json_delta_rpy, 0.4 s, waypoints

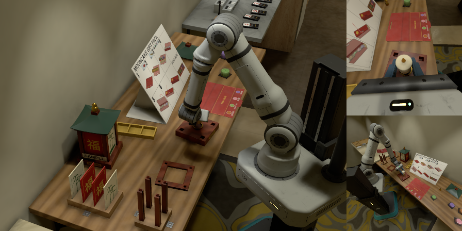R 117 -405 86, -57 -49 -66, -66 75 1, 37. Base. Camera 1015 733 1242, -44 -65 -62, -83 56 1

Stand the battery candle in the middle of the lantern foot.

{"arm": {"position": {"x": 1.9, "y": -0.1, "z": -8.7}, "rotation": {"roll": 0.2, "pitch": -0.2, "yaw": 0.0}, "grip": 0.28}}
